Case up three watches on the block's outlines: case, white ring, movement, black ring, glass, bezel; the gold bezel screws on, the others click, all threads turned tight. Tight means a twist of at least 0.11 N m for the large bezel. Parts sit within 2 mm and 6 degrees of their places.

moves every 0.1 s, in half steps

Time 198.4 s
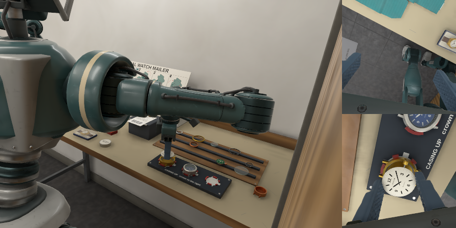C522 R509611431500600500496500400048e553544371 L374568484500600500595500469110e309502447

hold
R500500500
hold
R504500498
R506502497
R502514500
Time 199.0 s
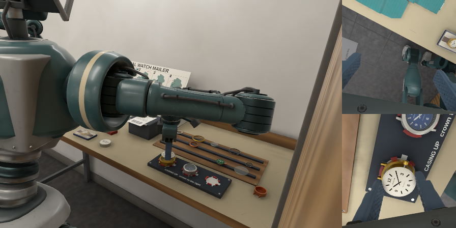C522 R509611431500600500496500400048e553544370 L374568484500600500595500469110e309502447

R496526502
R496522502
hold
hold
hold
R500500500500500500510
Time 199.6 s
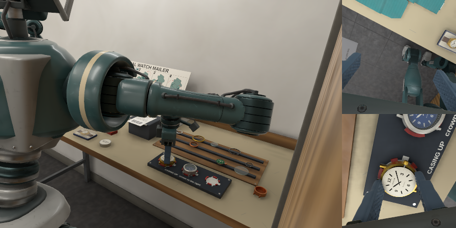C522 R509615431500600500497500400048e553545372 L374568484500600500595500469110e309502447

R500500500500500500508
hold
hold
hold
hold
R500486500
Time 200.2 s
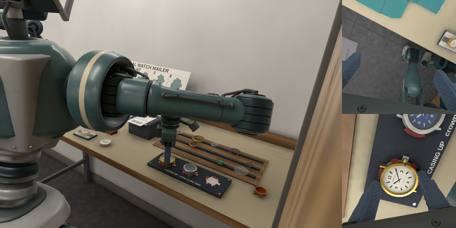C522 R509614431500600500497500400056e553545372 L374568484500600500595500469110e309502447

R504474502500498500500
R525474510500490500500
R552484519500478500500
R581494531500466500500
R598498537500458500500
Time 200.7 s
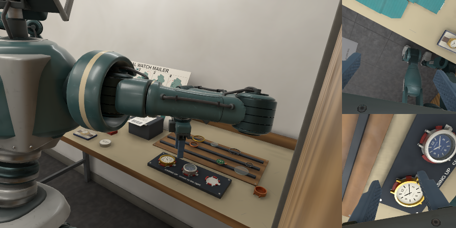C522 R522610436500600500515500401056e553543369 L374568484500600500595500469110e309502447

R604500541500454500500
R606500541502452498500
R604500539502452498500
R606500539500452498500
R606500541500452500500
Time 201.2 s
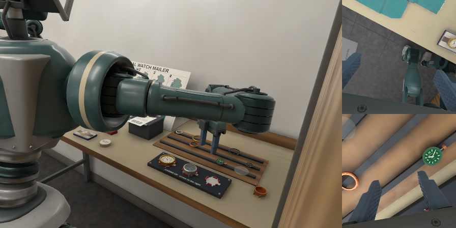C522 R549610446500600500554500416056e553543371 L374568484500600500595500469110e309502447

R606502541500452500500
R604502541502452498500e500500546
R600502539502454498500e497500551
R583508533500462498500e494504549
R562520522500472498500e496506545
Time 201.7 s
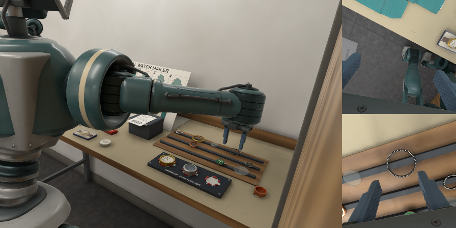C522 R574611455499600500582501442056e552544384 L374568484500600500595500469110e309501447

R533516511e498504524
R511504505500494498500e499502508
Re500500502
hold
R500500500
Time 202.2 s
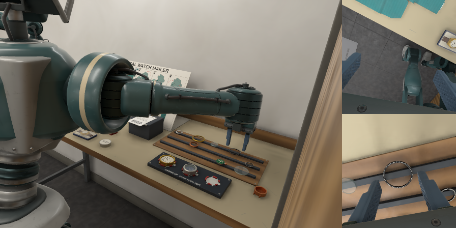C522 R576612457500600500584500446056e552545387 L374569484500600500595500469110e309503447

R500502500
R500512500
R498524502
R498526502
R498520502
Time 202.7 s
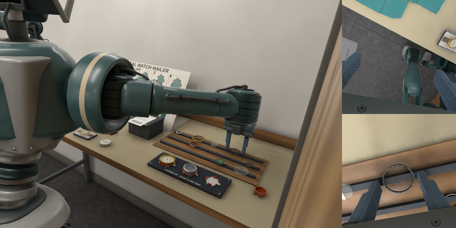C522 R576616457500600500584500446056e552546388 L374568484500600500595500469110e309503447

R498514500
R500510500
hold
hold
R500504500500500500489
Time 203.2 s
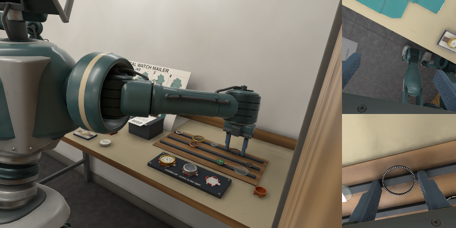C522 R576618457500600500584500446056e552547388 L374568484500600500595500469110e309503447

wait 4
R500504500500500500495
hold
hold
R500490500
R496478498
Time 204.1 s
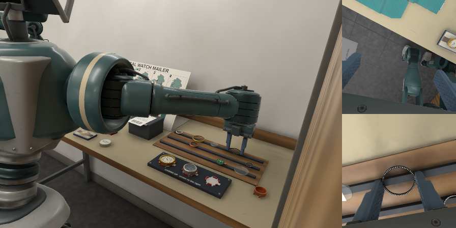C522 R576616457500600500584500446048e552546388 L374569484500600500595500469110e309503447

R475468490
R448470481
R421480469
R404492463
R394500457
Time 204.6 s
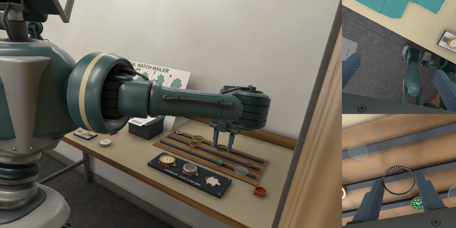C522 R558611450501600500584500446048e553544377 L374568484500600500595500469110e309503447

R392502458
R394500459
R396500459
R394502457
R396502459e499494492
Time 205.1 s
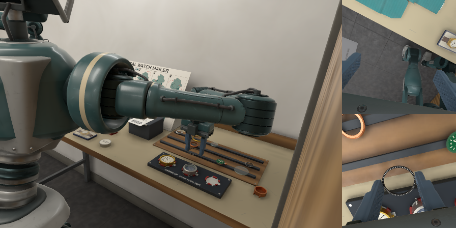C522 R534611440501600501584499446048e553544369 L374568484500600500595500469110e309503447

R394500459498500502500
R398500461
R417502467
R438500476
R469500487500500502500
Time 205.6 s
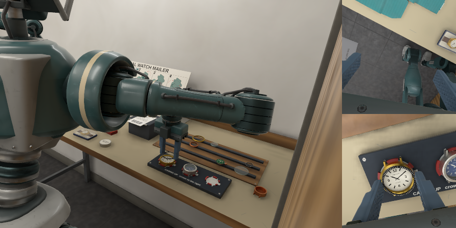C522 R509611431500600500584500446048e553544371 L374569484500600500595500469110e309502447

hold
R500500500
hold
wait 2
R498500504
R496502504
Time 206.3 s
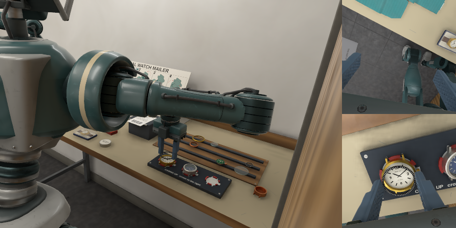C522 R509611431500600500584500446048e553544371 L374568484500600500595500469110e309502447

R498512502
R502520496
R502516496
hold
hold
hold
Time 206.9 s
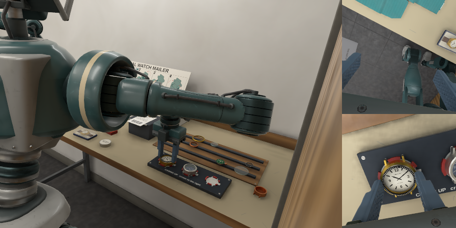C522 R509614431500600500584500446048e553545372 L374568484500600500595500469110e309502447

hold
R502500502
R504500504
R502500502
R498500498
hold
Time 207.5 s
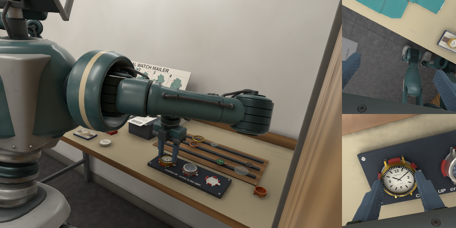C522 R509614431500600500584500446048e553545372 L374568484500600500595500469110e309502447

hold
hold
R500500500500500500510
R500500500500500500507
hold
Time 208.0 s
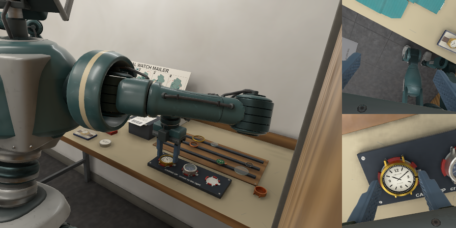C522 R509614431500600500584500446055e553545372 L374568484500600500595500469110e309502447

hold
hold
hold
R500486500
R506474499
R530476497
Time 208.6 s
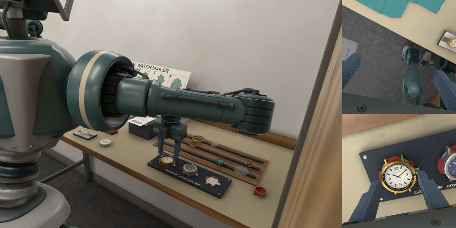C522 R510611431500600500584500446055e553544371 L374569484500600500595500469110e309502447

R560486495
R592494492
R613498488
R621500485
R623500487
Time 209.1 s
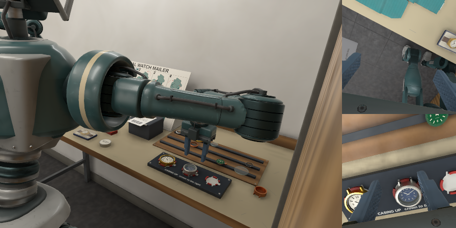C522 R536610428499600500584501446055e551541357 L374568484500600500595500469110e309502447

R623502487
R625502487500500498500
R623500487
R617500487
R597510489
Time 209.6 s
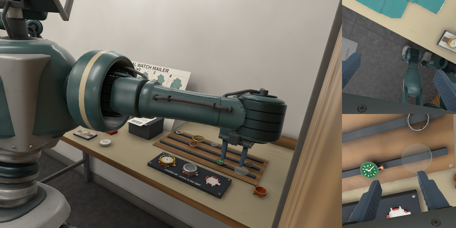C522 R568610424499600500584501446055e550539353 L374568484500600500595500469110e309502447

R570518494
R536514497
R512506499
hold
hold
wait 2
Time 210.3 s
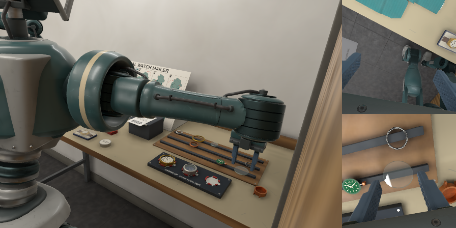C522 R574613424500600500584500446055e550540355 L374568484500600500595500469110e309502447

R500510502
R500522502
R498526502
R500522500
R500514502
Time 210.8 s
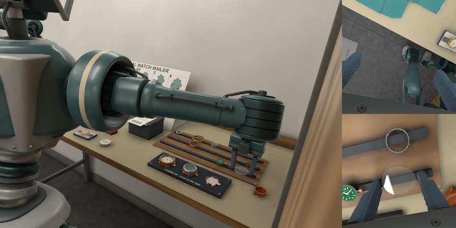C522 R575617424500600500584500446055e551541356 L374568484500600500595500469110e309502447

R500508500
hold
hold
R498504500500500500489
hold
R500504500
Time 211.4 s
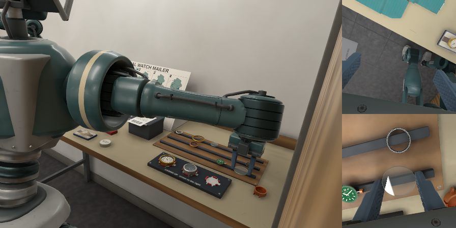C522 R574618424500600500584500446048e551541356 L374569484500600500595500469110e309502447

hold
hold
R502504500500500500496
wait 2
R502492500
R496478500
R470468503
R438468506
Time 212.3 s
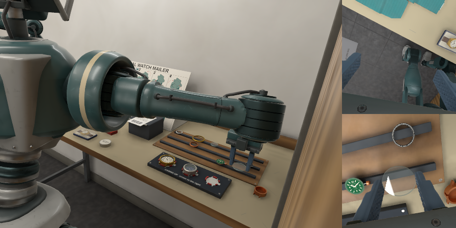C522 R570613424500600500584500446048e550540355 L374568484500600500595500469110e309502447

R408480508
R389492512
R379500513
R377500513
R379500513
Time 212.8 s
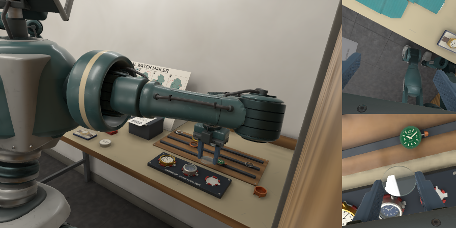C522 R541611428501600500584499446048e550540354 L374568484500600500595500469110e309502447

R375500513
R377500513500500502500
R382502511
R402506509e508516562
R430510506e505512550
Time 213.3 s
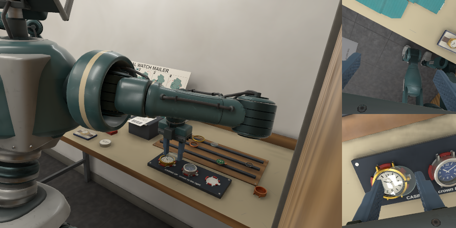C522 R512612431501600500584500446048e553545368 L374568484500600500595500469110e309502447

R462512505500500502500
R488516501
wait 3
R500500500
hold
R502500498
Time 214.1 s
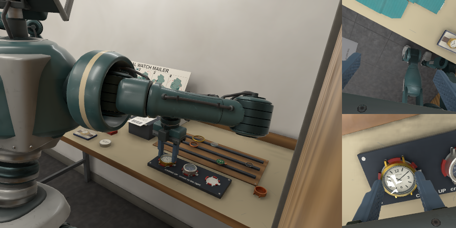C522 R509614431500600500584500446048e553546371 L374568484500600500595500469110e309502447

R504500496
R502500498
R498500502
hold
hold
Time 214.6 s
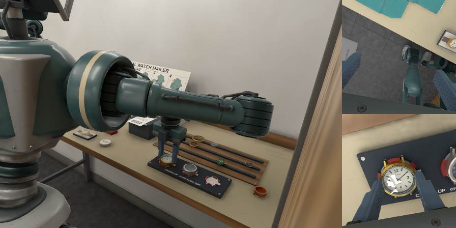C522 R509615431500600500584500446048e553546371 L374569484500600500595500469110e309502447

hold
R500500500500500500510
R500500500500500500507
hold
hold
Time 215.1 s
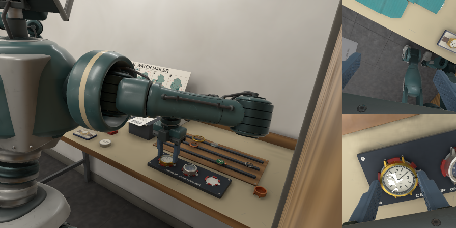C522 R509614431500600500584500446055e553546371 L374568484500600500595500469110e309502447

hold
hold
R500486500
R502474504500496500500
R509474515500474500500
R519486528500448500503
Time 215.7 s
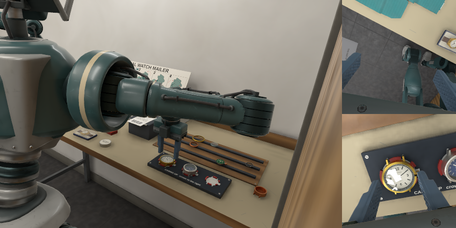C522 R510611432500600500588500452055e553545371 L374568484500600500595500469110e309502447

R528494544500420500500
R535498553500404500500
R537500557500394500500
R539500559502394500500
R539500559502392500500
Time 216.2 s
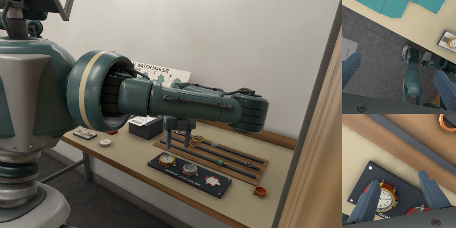C522 R519610445499600500594501534058e553547379 L374568484500600500595500469110e309502447

R539500557502392500503e497498536
R539500557502392498500e496496541
R539500557502392498500
R537502557500392500500
R537500557500394500500
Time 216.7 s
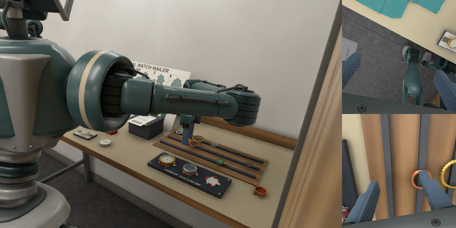C522 R528610459500600500534500594061e551547390 L374568484500600500595500469110e309502447

R537500559502392500500
R539500559502392500500
R539500559502392498500e486498547
R537502557502396498500e486492543
R530508545502414500500
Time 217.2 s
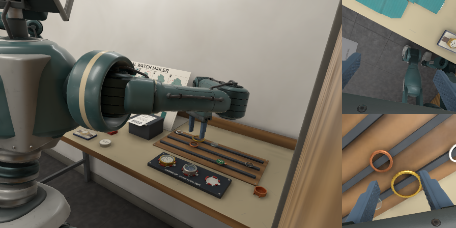C522 R538610474500600500442500582061e548547402 L374569484500600500595500469110e309502447

R523516532502438500500
R512514517502466500500
R505506506500488498500
hold
R500500500500500500500
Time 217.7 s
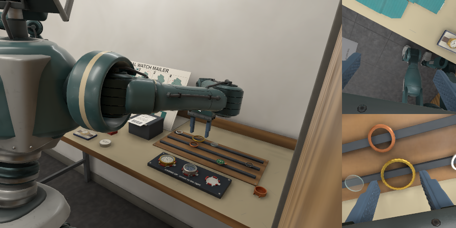C522 R542612480500600500416500554061e546548406 L374568484500600500595500469110e309502447

hold
hold
R500512498
R500522496
R500526496
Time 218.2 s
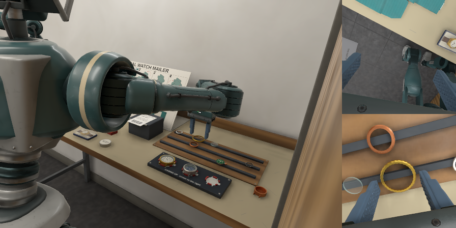C522 R542614480500600500416500554061e546549406 L374568484500600500595500469110e309502447

R500522498
R500516500
R500508502
R500504500
hold
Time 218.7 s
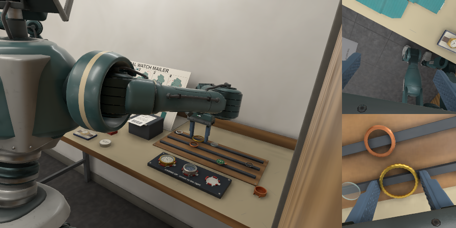C522 R542618480500600500416500554061e546550406 L374568484500600500595500469110e309502447

R500504500500500500490
hold
hold
hold
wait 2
R500490500
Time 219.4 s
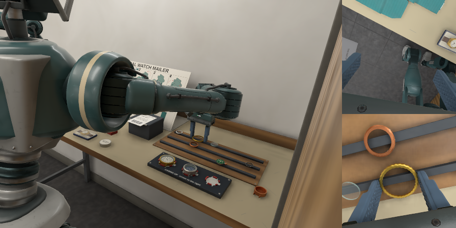C522 R542617480500600500416500554055e546550406 L374569484500600500595500469110e309502447

R498478496
R484470477
R470472455
R456482432
R444494419
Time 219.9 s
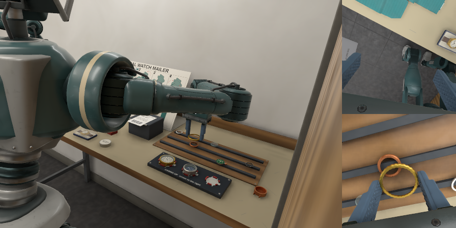C522 R535612469501600500416500554055e549548398 L374568484500600500595500469110e309502447

R440500411
R438500409e514488434
R438500409e511486439
R437500407
R437502405
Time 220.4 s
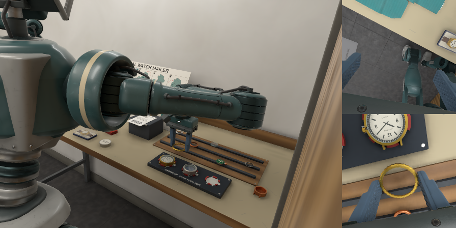C522 R518612445501600500416500554055e553546381 L374569484500600500595500469110e309502447

R442500413
R451500428
R465502447
R481508472
R493512491
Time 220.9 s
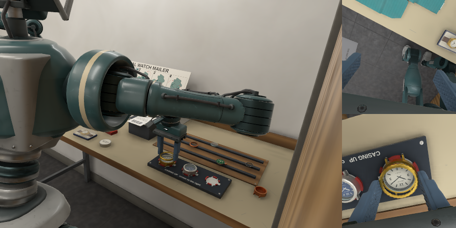C522 R509613431500600500416500554055e553545371 L374568484500600500595500469110e309502447

R500510500
hold
hold
hold
R500502500
R500506500
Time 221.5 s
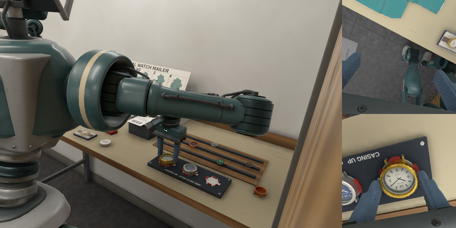C522 R509614431500600500416500554055e553545372 L374568484500600500595500469110e309502447

R500506500
R500504500
R500504500
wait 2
R500504500500544500500
R500504500500588500500
